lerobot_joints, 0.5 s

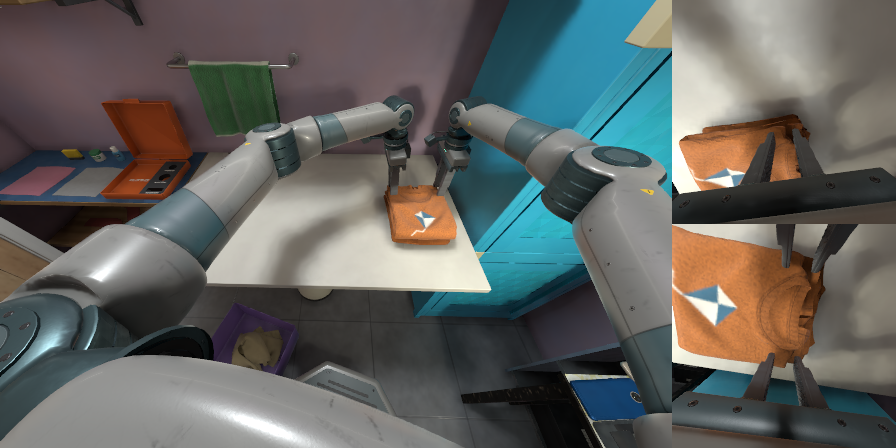R joints 88 9 -97 42 -90 84 -75, 810 -136 78, 3 -6 -100, 95 31 0, 35. L joints 81 10 -80 58 81 -84 -25, 763 19 79, 5 -15 -99, 95 30 0, 32. Torso joints 662. Base. Head 18 50. Camera 131 24 602, 61 20 -77, 31 -95 0
{"right_j1.pos": 87.8, "right_j2.pos": 8.8, "right_j3.pos": -97.2, "right_j4.pos": 41.6, "right_j5.pos": -89.7, "right_j6.pos": 83.8, "right_j7.pos": -74.7, "right_grip.pos": 27, "left_j1.pos": 80.6, "left_j2.pos": 10.1, "left_j3.pos": -79.9, "left_j4.pos": 58.5, "left_j5.pos": 81.3, "left_j6.pos": -83.9, "left_j7.pos": -25.4, "left_grip.pos": 25, "t1.pos": 661.9, "forward.pos": 0.0, "left.pos": 0.0, "turn_left.pos": 0.0, "pan.pos": 17.9, "tilt.pos": 50.1}

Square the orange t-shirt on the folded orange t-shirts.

{"right_j1.pos": 87.4, "right_j2.pos": 8.4, "right_j3.pos": -97.3, "right_j4.pos": 40.9, "right_j5.pos": -89.7, "right_j6.pos": 83.7, "right_j7.pos": -75.0, "right_grip.pos": 25, "left_j1.pos": 80.2, "left_j2.pos": 10.1, "left_j3.pos": -79.9, "left_j4.pos": 58.5, "left_j5.pos": 81.0, "left_j6.pos": -83.6, "left_j7.pos": -25.4, "left_grip.pos": 25, "t1.pos": 661.9, "forward.pos": -0.1, "left.pos": 0.2, "turn_left.pos": 0.0, "pan.pos": 17.9, "tilt.pos": 50.1}
